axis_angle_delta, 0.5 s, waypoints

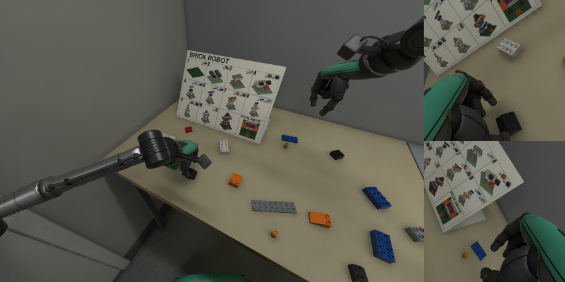R 488 -307 243, 0 -1 -100, 100 10 0, 15, tips 15 25 125, 15 68 125, 6 44 75, -10 40 67, -22 39 60. L 444 53 45, 1 -2 -100, -94 34 -1, 28, tips 15 -17 124, 15 -77 125, 6 -44 75, -10 -40 66, -21 -39 60. Base. Head -2 40. Camera 124 -3 484, 71 -3 -71, -4 -100 0

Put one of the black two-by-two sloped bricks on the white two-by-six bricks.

right position: 0.0 0.0 0.0; gripper: 1.6; thumb: 0.0 0.0 0.0; index: 0.0 0.0 0.0; middle: -0.1 0.0 -0.1; ring: 0.0 0.0 0.0; little: 0.0 0.0 0.0
left position: -0.4 0.6 -3.0; rotation: 0.55 0.82 -0.15 1.0; gripper: 2.7; thumb: 0.0 0.0 0.0; index: 0.0 0.0 0.0; middle: 0.0 0.0 0.0; little: 0.0 0.0 0.0
base: 0.0 0.0 0.0
